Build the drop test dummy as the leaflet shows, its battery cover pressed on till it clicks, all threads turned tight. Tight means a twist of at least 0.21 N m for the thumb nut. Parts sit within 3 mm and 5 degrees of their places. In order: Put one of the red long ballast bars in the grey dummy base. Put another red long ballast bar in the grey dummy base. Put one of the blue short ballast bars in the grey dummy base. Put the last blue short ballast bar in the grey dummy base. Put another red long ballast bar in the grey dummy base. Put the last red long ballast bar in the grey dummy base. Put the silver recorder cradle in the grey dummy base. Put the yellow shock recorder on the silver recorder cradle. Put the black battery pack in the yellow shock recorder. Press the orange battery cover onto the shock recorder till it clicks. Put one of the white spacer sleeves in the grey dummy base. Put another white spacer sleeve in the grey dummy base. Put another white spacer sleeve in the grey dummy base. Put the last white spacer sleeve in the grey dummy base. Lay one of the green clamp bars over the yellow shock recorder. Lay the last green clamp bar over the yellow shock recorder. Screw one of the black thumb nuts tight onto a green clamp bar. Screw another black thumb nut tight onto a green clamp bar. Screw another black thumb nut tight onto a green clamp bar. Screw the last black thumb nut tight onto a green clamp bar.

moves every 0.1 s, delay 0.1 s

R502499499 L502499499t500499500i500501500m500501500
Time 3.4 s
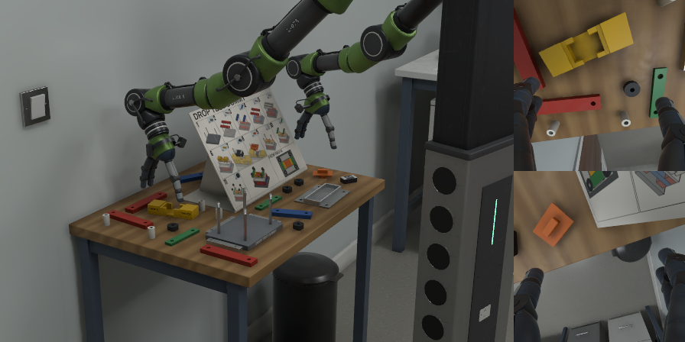C520 R550691852500600500433500574126t500425646i512574647m488574647e593604805 L440690742500600500567500426126t500575645i512426647m488426647e499606714

R497501505502503502500 L496500502502502503500t500491500i500509500m500509500
R489504514506508506500 L486502505505505508500t500488500i500512500m500512500
R488505515506516506500 L486502501505510508500t500489500i500511500m500511500
R494506508502524502500 L494499490502513504500t500489500i500511500m500511500
R500504497498530500500 L502497485499513501500t500489500i500511500m500511500
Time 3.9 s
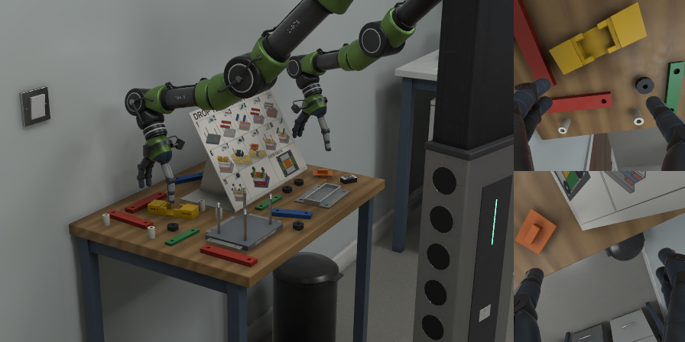C520 R546692856496600505441494581126t500425646i512574647m488574647e592602807 L436691743494600504562507422107t500563646i512439647m488439647e500607714

R502504488496533499500 Lt500489500i500511500m500511500
R502502479497535500500 L504498494t500489500i500511500m500511500
R502499471497535500500 Lt500489500i500511500m500511500
R504493464498535500500 Lt500489500i500511500m500511500
R506487460498535500500 Lt500489500i500511500m500511500
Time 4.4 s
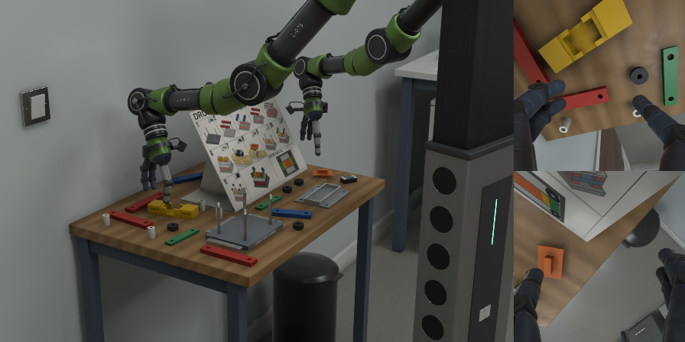C520 R546694850499600502486497599126t500425646i512574647m488574647e596607805 L437691740494600503554506416074t500546646i512455647m488455647e504610711

R509479458498535500500 Lt500489500i500512500m500512500
R514472456498536500500 Lt500496500i500503500m500503500
R518466458498536500500 Lt500490498i500507499m500507499
R521463462499536500500 Lt500496500i500504500m500504500
R522461467499535500500 Lt500491498i500507499m500507499
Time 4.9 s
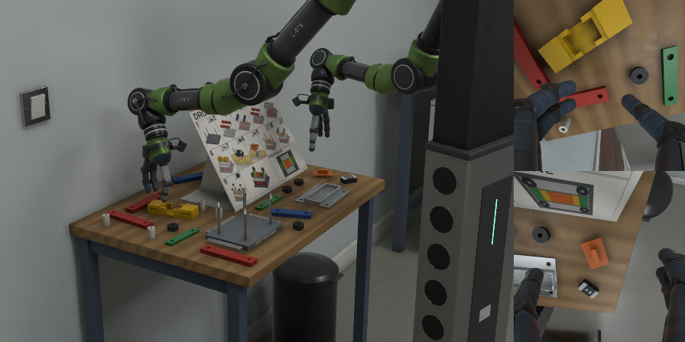C520 R551684833500600501536499593126t500425646i512574647m488574647e612623785 L437691740494600503554506416048t500532645i512467647m488467647e504610711

R522461471499535501500 Lt500481494i500516496m500516496
R521461473499536501500 Lt500495499i500504499m500504499
R519461475500536500500 Lt500506502i500497501m500497501
R514464476500533500500
R507470479500527500500
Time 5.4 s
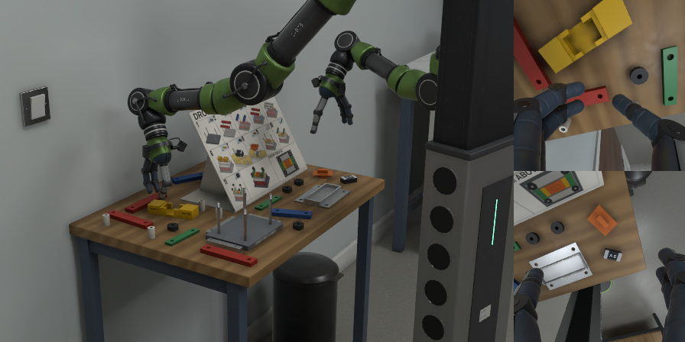C520 R559668821500600500577500564126t500425646i512574647m488574647e626630769 L437691740494600503554506416036t500526644i512474646m488474646e503610711

R502480484500518500500
hold
hold
hold
R501499500 L501499500
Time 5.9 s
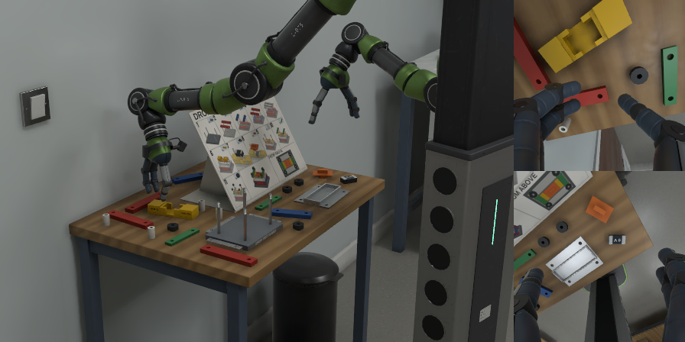C520 R559661816500600500588500547126t500425646i512574647m488574647e631631763 L437691740494600503554506416042t500530645i512471646m488471646e503610711

hold
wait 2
R502499499 L502498499
hold
R503499499
hold
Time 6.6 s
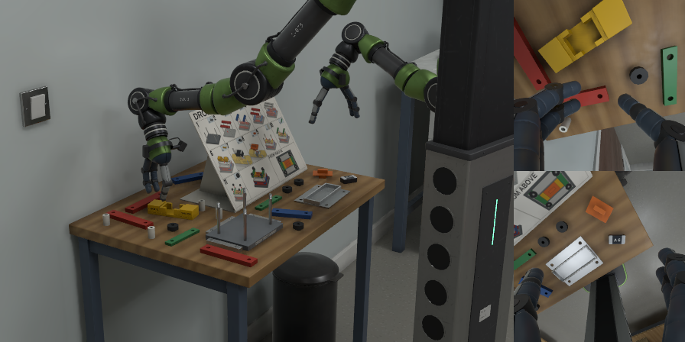C520 R560661816500600500588500547126t500425646i512574647m488574647e631631763 L437691740494600503554506416042t500530645i512471646m488471646e504610711

hold
hold
hold
B501500503
B502501511
B504503522
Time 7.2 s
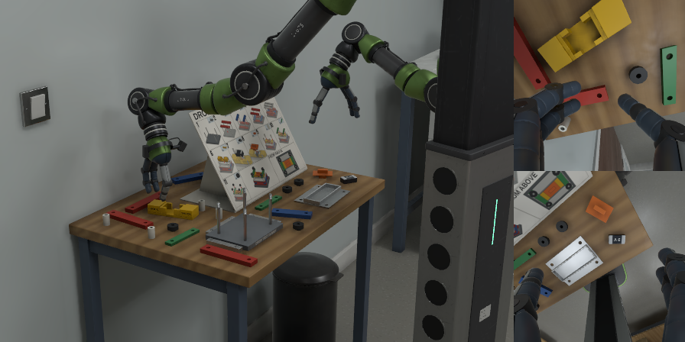C520 R559661816500600500588500547126t500425646i512574647m488574647e631631763 L437691739494600503555506417042t500530645i512471646m488471646e504610711

B507504533
R499499499 B510505543
B511507553
B513508562
B514509569
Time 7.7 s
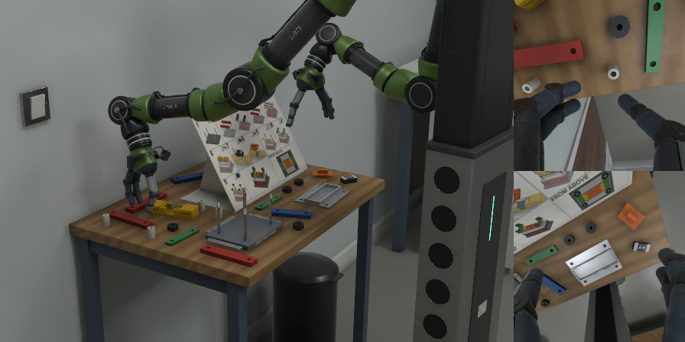C520 R538661809500600500580500560126t500425646i512574647m488574647e618631767 L429691714494600502566506426042t500530645i512471646m488471646e499610699

B515509574
B516510578
B517511582
B517511583
B516511582
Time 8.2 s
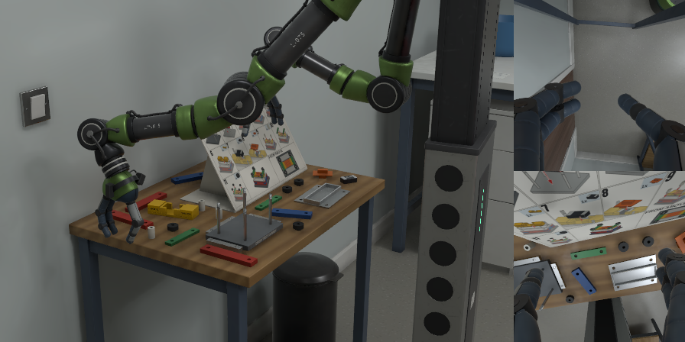C520 R502661787500600500560500580126t500425646i512574647m488574647e592631769 L424691666493600501585506447042t500530645i512471646m488471646e496610671

B516510580
B516510577
B515509572
L502498501500500500500 B513509565
B512507556
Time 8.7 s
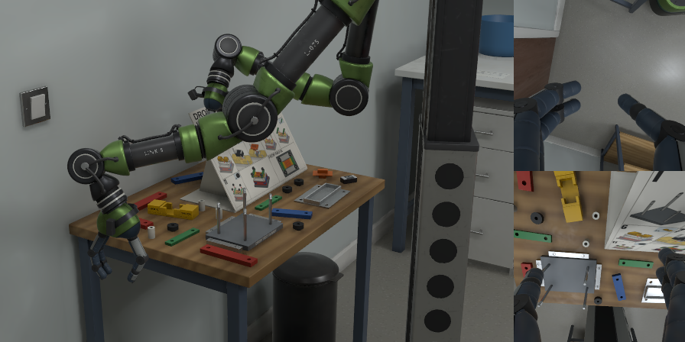C520 R474661756500600500536500593126t500425646i512574647m488574647e565631763 L432691617493600499596506472042t500530645i512471646m488471646e500610642

B510506547
B508504538
B505503528
B503502516
hold
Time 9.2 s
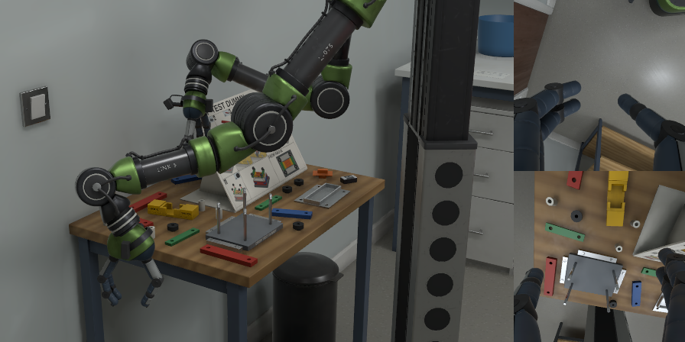C520 R463661737500600501522499597126t500425646i512574647m488574647e551631756 L441691594494600498599506486042t500530645i512471646m488471646e506610626

hold
hold
hold
hold
hold
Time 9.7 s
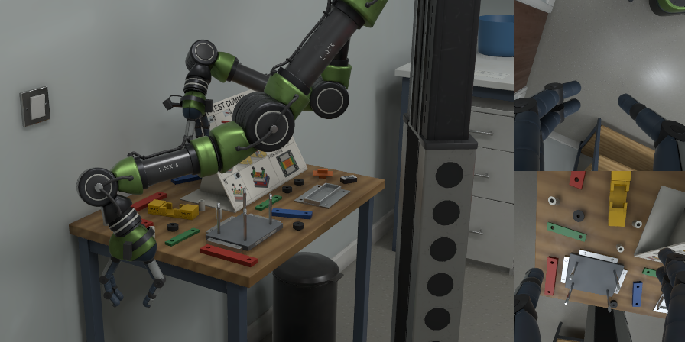C520 R463661737500600500522500598126t500425646i512574647m488574647e550631756 L442690594494600498599506487042t500530645i512471646m488471646e507610625

hold
hold
hold
L496500511499506501500
L491501522499513501500
L491502541499522500500
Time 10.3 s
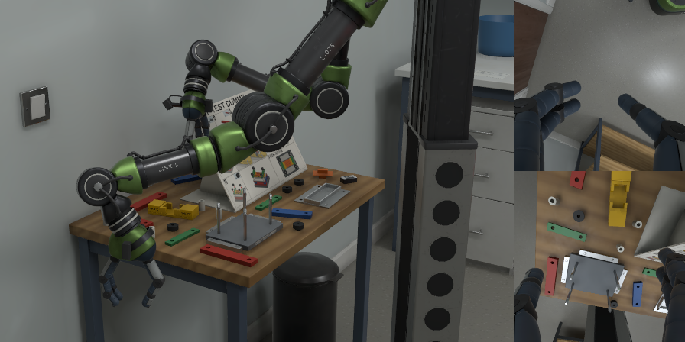C520 R463661737500600500522500598126t500425646i512574647m488574647e550631756 L441691595493600498598506484042t500530645i512471646m488471646e507610626

L496503555499528498500
L505504565498533497500
L511504568498534497500
L518504568499535498500
L522504567499534498500
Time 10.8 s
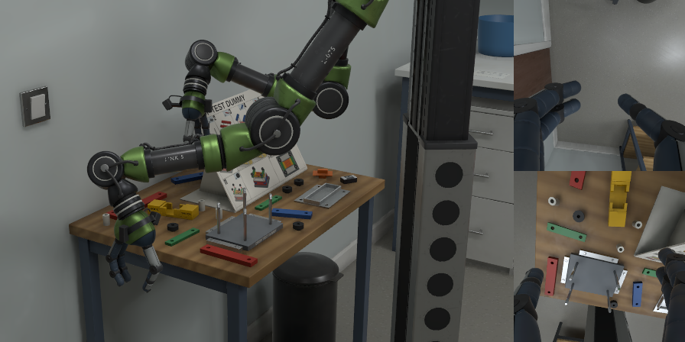C520 R463661737500600500522500598126t500425646i512574647m488574647e550631756 L441692618495600498583503445042t500530645i512471646m488471646e512616638

L527505565499534499500
L530505564499534499500
L534504562499535499500
L536503561500535499500
L539503559500535498500
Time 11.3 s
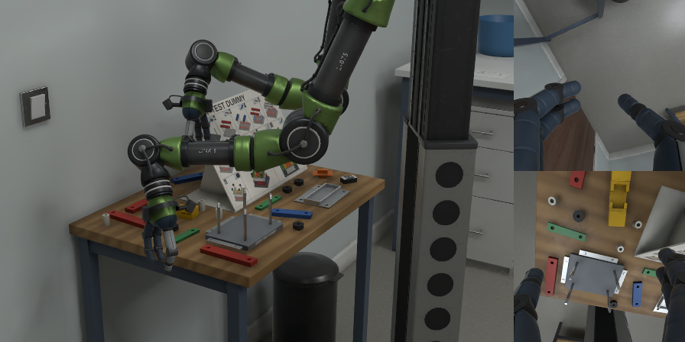C520 R463661737500600500522500598126t500425646i512574647m488574647e550631756 L452694645496600498547500412042t500530645i512471646m488471646e529625649

L540503557500534498500
L541504554500534498500
L542504551500534499500
L543503548500535499500
L543503545501535499500
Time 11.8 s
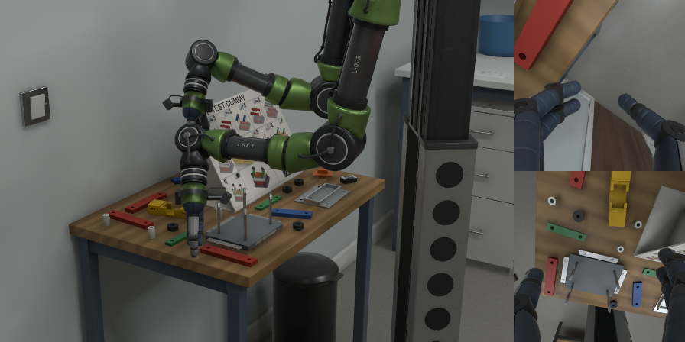C520 R463661737500600500522500598126t500425646i512574647m488574647e550631756 L468696668498600499499499400042t500530645i512471646m488471646e547630652

L542502541501535499500
L540503538501534499500
L532502530501529499500
L523502522501523499500
L513501512501514499500
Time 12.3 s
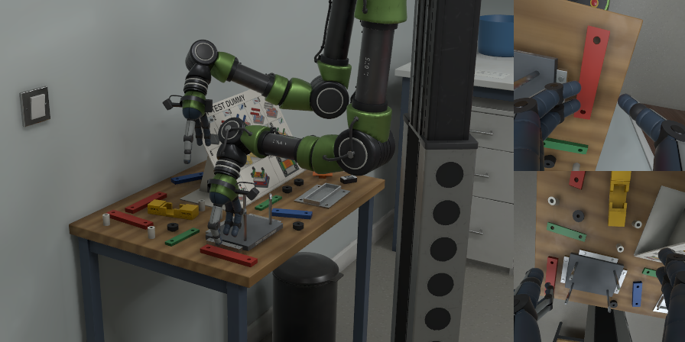C520 R463661737500600500522500598126t500425646i512574647m488574647e550631756 L484697685499600499453499412042t500530645i512471646m488471646e560631648

hold
hold
hold
hold
hold
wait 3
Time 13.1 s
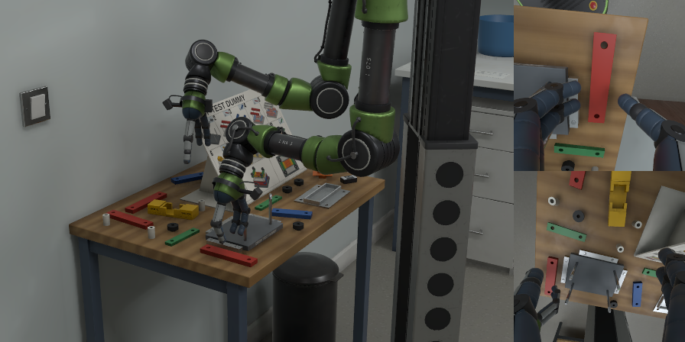C520 R463661737500600500522500598126t500425646i512574647m488574647e550631756 L486697687500600500446500416042t500530645i512471646m488471646e562631646

L500508499
L500516499
L500523498
L500524499
L500523499
L501520500
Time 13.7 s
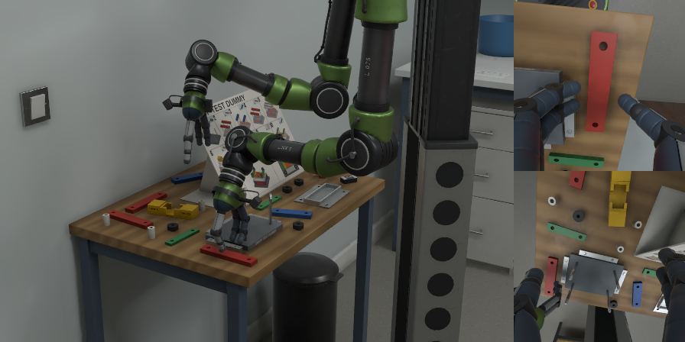C520 R463661737500600500522500598126t500425646i512574647m488574647e550631756 L486704686500600500446500416042t500530645i512471646m488471646e561631647

L501516500t500495499i500503499m500503499
L501512500t500498500i500502500m500502500
Lt500494499i500504500m500503500
L501504500t500489497i500509498m500506499
Lt500501500i500500501m500496501
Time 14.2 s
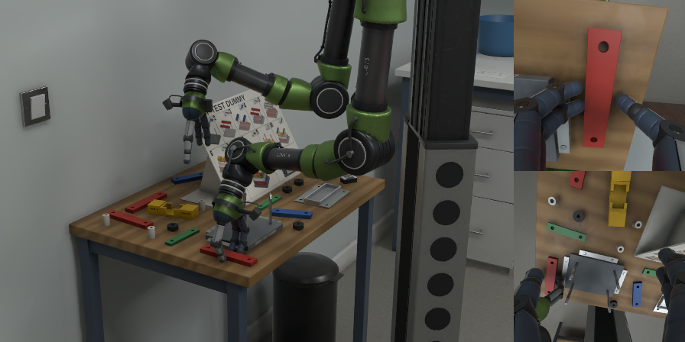C520 R463661737500600500522500598126t500425646i512574647m488574647e550631756 L486710686500600500446500416035t500527645i512473646m488477645e560631648

Lt500499501i500502501m500496502
Lt500498500i500502500m500500501
Lt500484495i500512497m500510498
Lt500474488i500520492m500519493
Lt500473487i500521492m500521492
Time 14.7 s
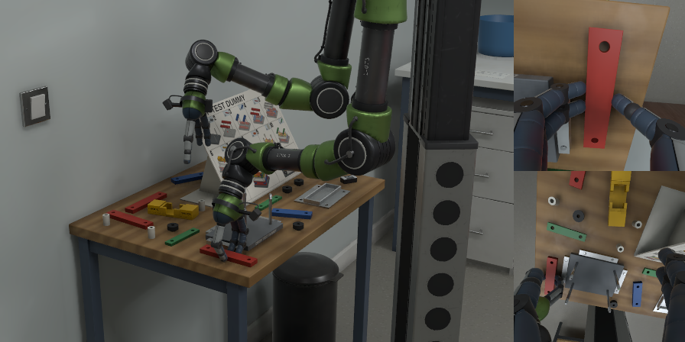C520 R463661737500600500522500598126t500425646i512574647m488574647e550631756 L486710686500600501446500416026t500521644i512478646m488478645e560631648

Lt500473487i500522492m500522492
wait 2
L501491499
L501478497500503500500
L501459492500512500500
L502444487500523500500
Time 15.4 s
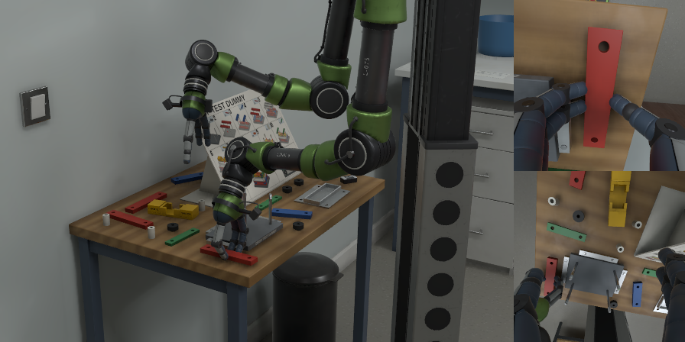C520 R463661737500600500522500598126t500425646i512574647m488574647e550631756 L486709686500600500445500416024t500520643i512479646m488479646e560631647

L505437485500531501500
L508438487500535501500
L511444491500536501500
L513450496500537500500
L515457502500536500500
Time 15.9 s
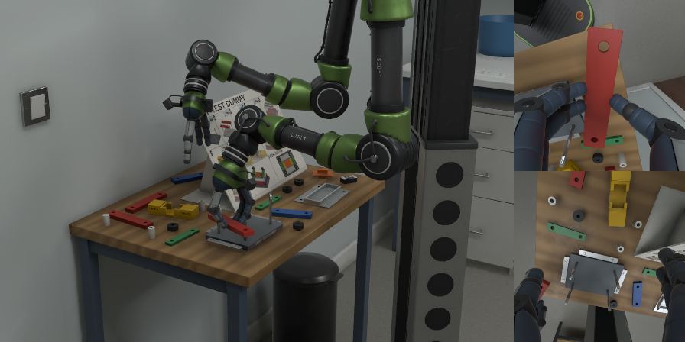C520 R463661737500600500522500598126t500425646i512574647m488574647e550631756 L488685681500600501417501445024t500520643i512479646m488479646e572631639

L516463509500536500500
L517473522500536500500t500474488m500523491
L518483534501536500500
L520495544501536500500
L522505548501535500500
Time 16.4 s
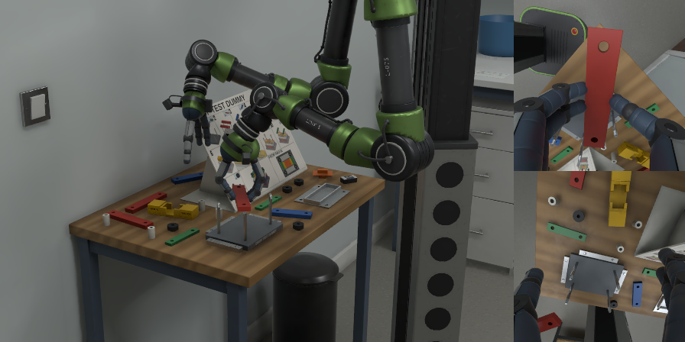C520 R463661737500600500522500598126t500425646i512574647m488574647e550631756 L494672687501600500400501494024t500520643i512479646m488479646e577630634

L524515544501535500500
L524521536501535499500
L522524524501530499500
L517524514501524500500
L511517507501514500500
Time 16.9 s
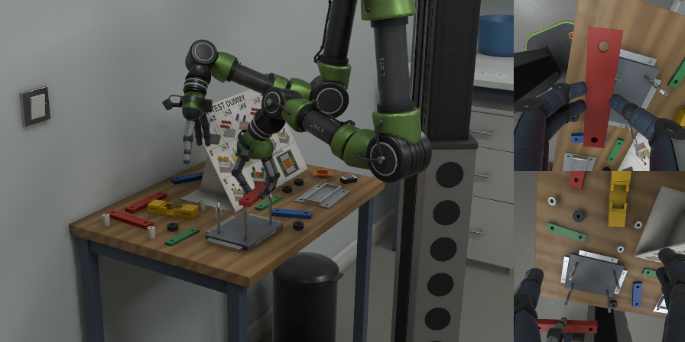C520 R463661737500600500522500598126t500425646i512574647m488574647e550631756 L503677703501600500409501543024t500520643i512479646m488479646e575629631

hold
L503502501
hold
hold
hold
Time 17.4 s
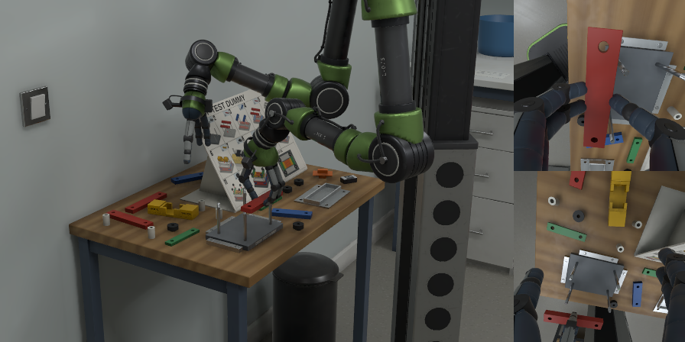C520 R463661737500600500522500598126t500425646i512574647m488574647e550631756 L505682705501600500415501553024t500520643i512479646m488479646e576629630

L498500512500501499500
L495502523501501498500
L492502530
L493502528501500498500
L495502519
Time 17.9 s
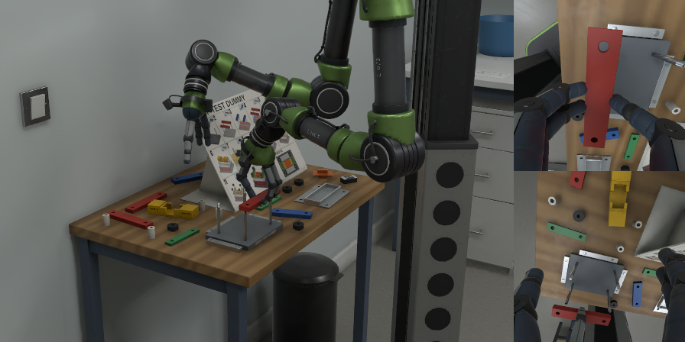C520 R463661737500600500522500598126t500425646i512574647m488574647e550631756 L503683712503600501416502554024t500520643i512479646m488479646e572630634

L499503510
L501503503t500475489m500524490
L502503500
L501503499
L501506499
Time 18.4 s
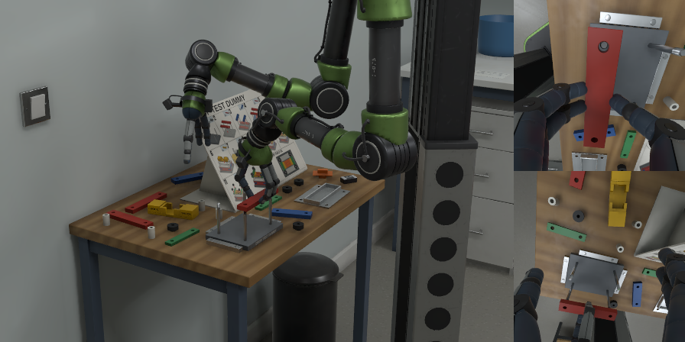C520 R463661737500600500522500598126t500425646i512574647m488574647e550631756 L503685716504600501416503554024t500520644i512479646m488479646e569631638

L500516500
L501526500
L501533500
L501536499
L501537499
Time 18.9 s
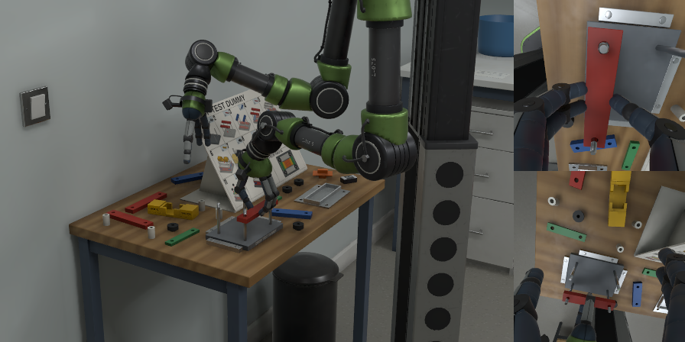C520 R463661737500600500522500598126t500425646i512574647m488574647e550631756 L502694716504600501416503554024t500520644i512479646m488479646e569631638

L501535499
L501526500
L501516500t500480492i500517494m500518493
Lt500493498i500506498m500506498
Lt500501500i500499500m500499500
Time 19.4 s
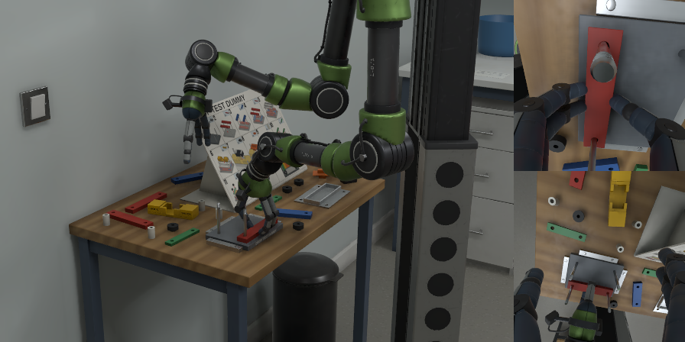C520 R463661737500600500522500598126t500425646i512574647m488574647e550631756 L502706716504600501416503554024t500520644i512479646m488479646e568631639

Lt500502500i500498500m500498500
Lt500503500i500497500m500497500
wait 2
Lt500502500i500498500
hold
R495504500500502500500t500508500i500492500m500492500 L501495500
R485512502500505500500t500512500i500488500m500488500 L501485500
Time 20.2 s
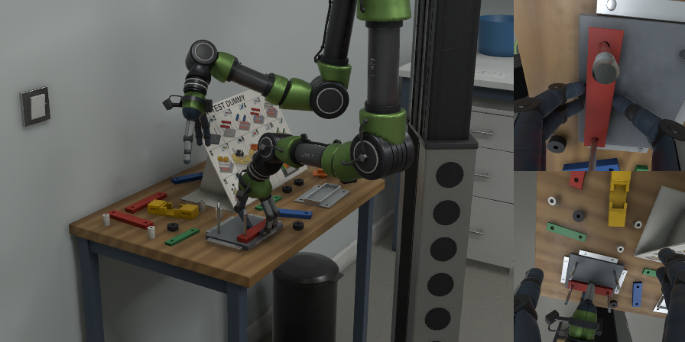C520 R463661737500600500522500598126t500425646i512574647m488574647e550631756 L502706716504600501416503554032t500524643i512475646m488475646e568631639

R471522504500509500500t500511500i500489500m500489500 L501472500
R458531506500512500500t500510499i500490499m500490499 L501460500t500501501m500499500
R450537507500513501500t500511500i500489500m500489500 L499453497t500502502i500499501
R446541508500513501500t500511500i500489500m500489500 L498449494500498500500t500503502m500498501
R445542509500513501500t500512500i500488500m500488500 L494451481499492500500t500502501
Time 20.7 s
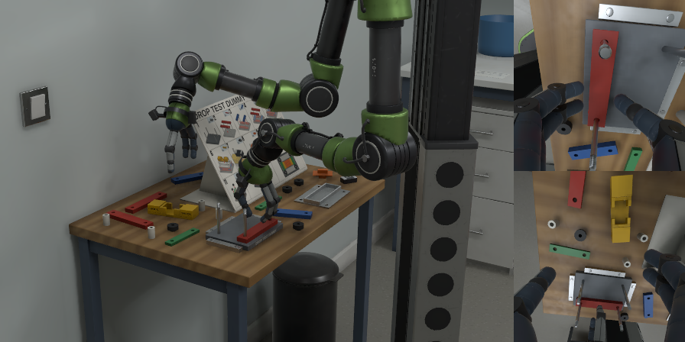C520 R451670738501600500533500594098t500442646i512557647m488557647e541630756 L502695716504600502416502554035t500526645i512474646m488474646e569631638

R444542509500512501500t500511500i500489500m500489500 L488455464499485500500
R444541508500512501500t500511500i500489500m500489500 L483459448499478501500t500501500
R444541507500512501500t500511500i500488500m500488500 L480461440499475501500
R450538507500512502500t500512500i500488500m500488500 L480461437498473501500
R458531506500511502500t500508500i500493500m500493500 L480460438498472501500
